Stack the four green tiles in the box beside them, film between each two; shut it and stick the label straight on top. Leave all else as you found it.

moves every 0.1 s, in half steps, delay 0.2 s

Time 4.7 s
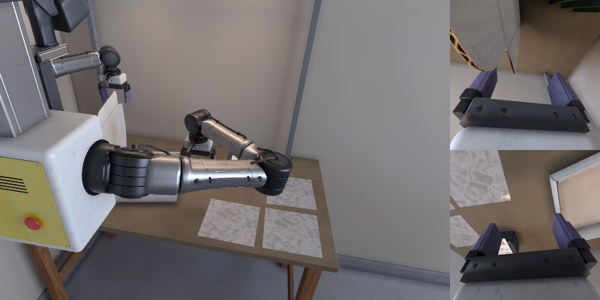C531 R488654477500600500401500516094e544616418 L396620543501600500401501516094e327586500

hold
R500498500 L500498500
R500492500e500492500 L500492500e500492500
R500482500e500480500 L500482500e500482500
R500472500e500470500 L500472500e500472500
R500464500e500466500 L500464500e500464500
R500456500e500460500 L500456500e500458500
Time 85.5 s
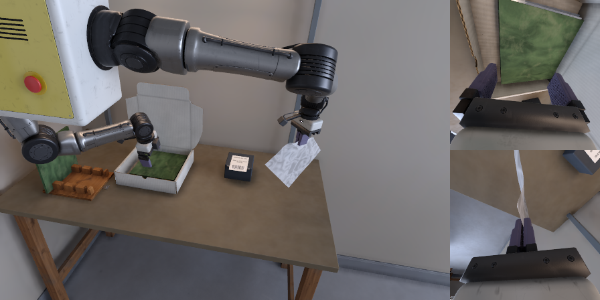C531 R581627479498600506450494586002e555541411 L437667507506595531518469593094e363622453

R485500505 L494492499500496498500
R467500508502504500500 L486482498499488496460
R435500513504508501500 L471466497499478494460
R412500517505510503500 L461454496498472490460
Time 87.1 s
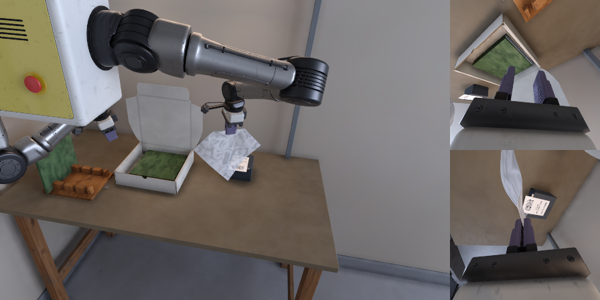C531 R511626494496598520474480595002e553553419 L396640502507594532437479575036e346625427

R399500551509508503500e469564570 L415482490498462488500
R402500555509506503500 L411486491498464488500
R402500557509506503500 L405492490498464488500
R402500557508508501500 L399494489498464488500
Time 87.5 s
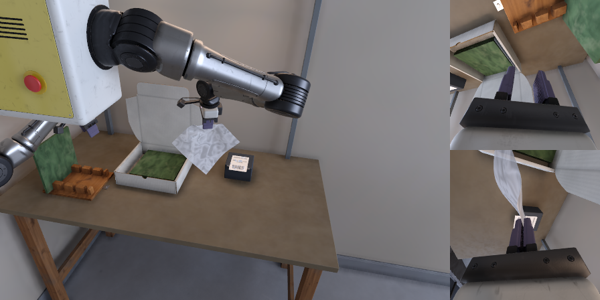C531 R492626503495597525480475595002e549563429 L380636500507594533420486558036e342624420

R404502557508508501500 L399496489498464488500e480488453
R404500557508506501500 L399500489498464488500
R404500557508506501500e430546577 L411502489498468490500
R402500557508506501500e425540575 L427500490501474492500
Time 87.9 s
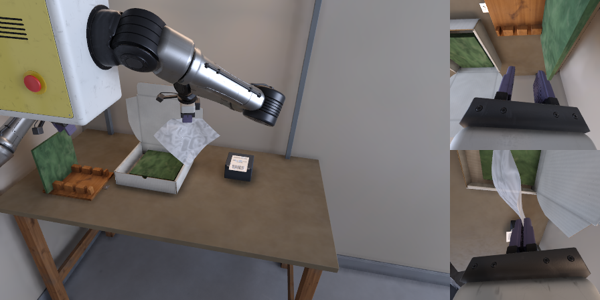C531 R469626517496595531485468594002e534581450 L356635498507594533405496532036e336621408

R402500559509506503500e421536572 L452500494499484496500
R404500557509506503500e418532567 L473500498500490498500
R404498557510506500500e415526563 L490500500
R406500554508506501500e413520559
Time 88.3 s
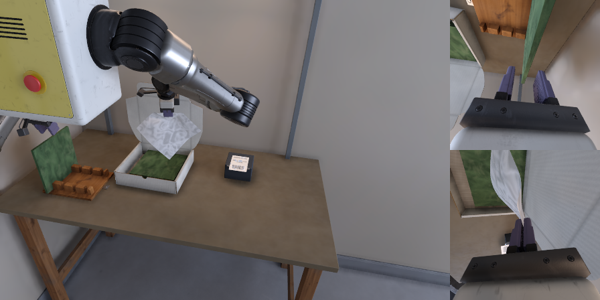C531 R448626529496593537490463592002e517588465 L345635496506594534402500518036e334619404

R413506549506504501500e419516550
R427512539e431512538 L500500500
R456526518498496500500
R485540496492490499500
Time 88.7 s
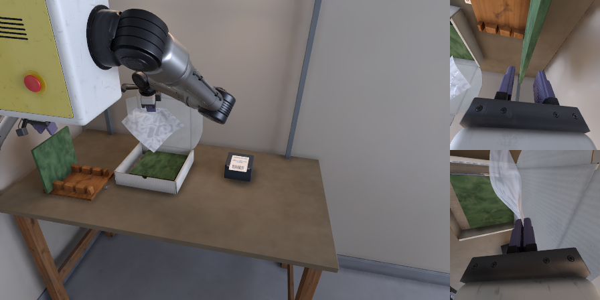C531 R430627539497591541493459591002e500592476 L344635496506594534402500518036e334619404

R512554478486484498500
R525560465481478497500
R535564456479474495500
R540564449479472493500e534498476
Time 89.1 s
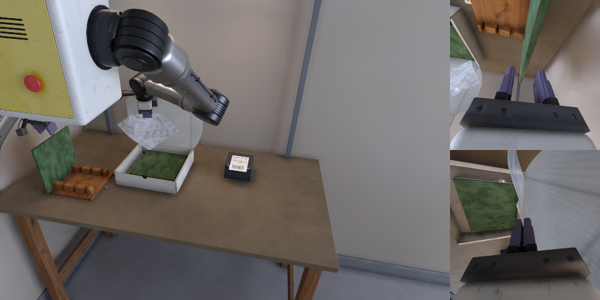C531 R430638536495595532482468593002e500594474 L344635496506594534402500518036e334619404

R546568446479472493500e535496478
R546568448477472494500
R544570448476474492500
R540570451478476490500
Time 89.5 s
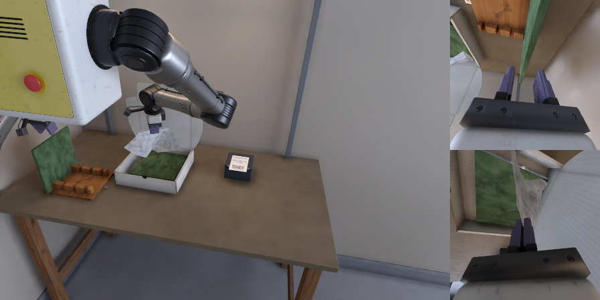C531 R439652525494599515462484591002e506594469 L344635496506594534402500518036e334619404

R538572451478478488500
R539572453475480486500
R533570456473486484500
R524568463475492484500e475512506
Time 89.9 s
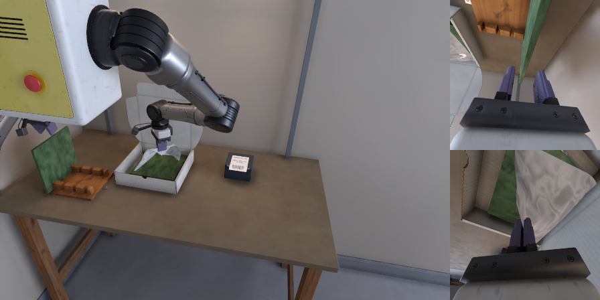C531 R448667514502600498447503585002e507596466 L344635496506594534402500518036e334619404

R512562478
R507552493
R500538502505500503500
R497526505507500505500
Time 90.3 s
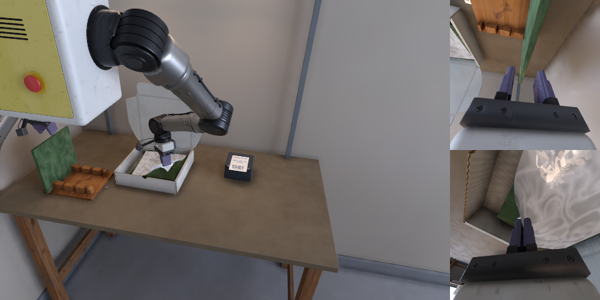C531 R452680509509599487444516582002e502599466 L344635496506594534402500518036e334619404

R497514505
hold
hold
hold
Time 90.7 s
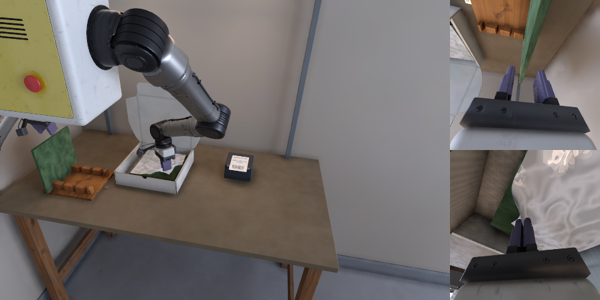C531 R451684510507599490444513582002e501601465 L344635496506594534402500518036e334619404

R500500500502500502500 L500514500
R500502500505500503500 L500528500
R500506500509500507500 L500548500
R500510500512500508500 L500558500500500500464
R500510500512500508500 L500554500
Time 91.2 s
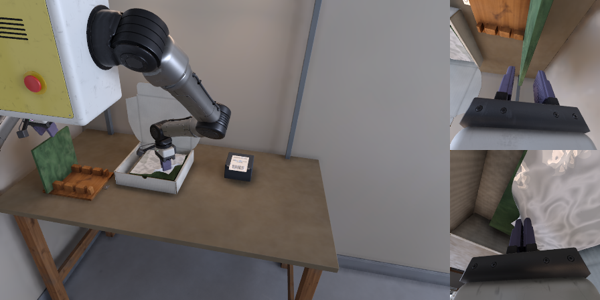C531 R451685510505600492444510582002e502601464 L344639496506594534402500518036e334619402

R500506500509500507540 L500540500
R504504497507500503540 L500522500
R507502491502500502540
R508500487500500500540
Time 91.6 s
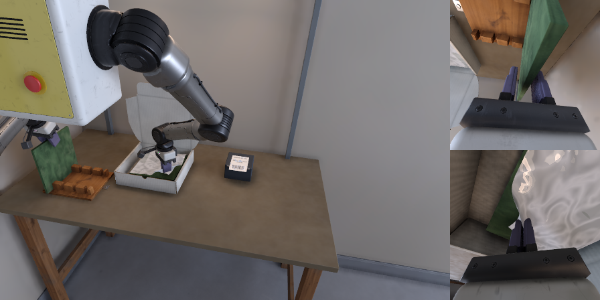C531 R451686510500600500444500583002e504602461 L344649496506594534402500518019e334618400

R510500486500500500540
R508500487500500500534
R508500487
R510502488
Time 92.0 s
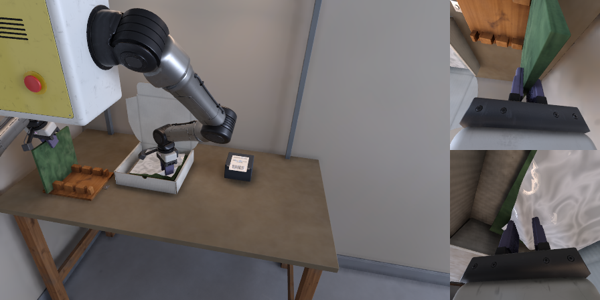C531 R453686507500600500444500583036e506602459 L344650496506594534402500518010e334618400

R510496488 L500498500
R507470491e522484498 L500488500
R505444495e533474503 L500474500
R518430499 L500446502
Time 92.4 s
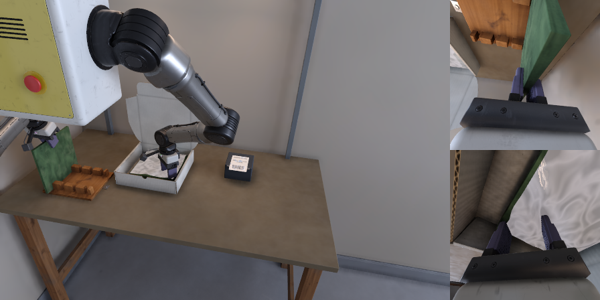C531 R455685505500600500444500583056e510600457 L344650496506594534402500518010e334618400

R534430496 L501426504
R553442491 L500416500
R561460490 L500426500
R550476494 L498446502
